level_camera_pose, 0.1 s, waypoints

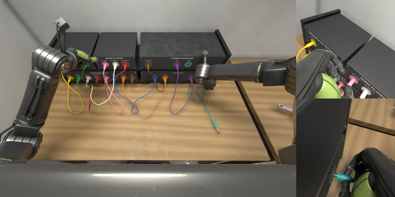R 317 584 475, -13 89 45, 99 16 -4, 1, tips 16 35 106, 19 55 108, 7 45 62, -10 44 56, -22 42 50. L -237 371 437, 52 66 54, 81 -17 -57, 15, tips 17 -26 107, 17 -68 108, 6 -44 74, -10 -40 66, -21 -39 59. Base. Head 0 58. Camera 639, 0 85 53, 100 0 0
R579646369487589545599516496001t500500500i500500500m500500500r500500500l500500500 L441593359552566554581483443015t500500500i500500500m500500500r500500500l500500500 B500500500 E500500

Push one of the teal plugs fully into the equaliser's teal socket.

R579646371487588545599516497001t506529477i508471473 L441593360552566555581483444016t500501500m500500499r500501500 E502497
